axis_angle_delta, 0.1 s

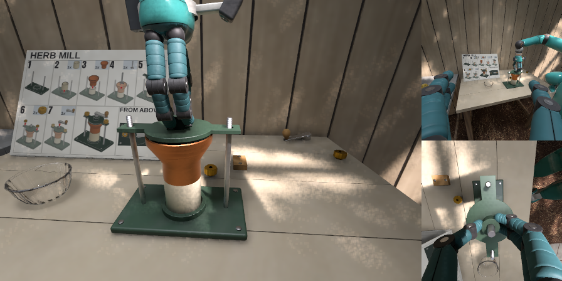R 428 -113 169, -8 -3 -100, -87 49 5, 20, tips 0 -23 145, 12 13 145, -12 16 147. L 247 440 376, 68 -72 -10, -73 -69 0, 126, tips 0 75 145, 12 -74 147, -12 -74 147. Base. Head -26 23. Camera 191 -41 234, 83 -41 -39, -44 -90 0

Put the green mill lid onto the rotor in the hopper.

right position: 0.2 0.2 0.0; rotation: 0.36 0.87 0.33 0.1; gripper: 0.5; thumb: 0.0 2.1 -0.9; index: 0.0 -1.0 -0.4; middle: 0.0 -2.0 -0.8
left position: 0.0 0.0 0.0
base: 0.0 0.0 0.0
head: 0.1 0.0
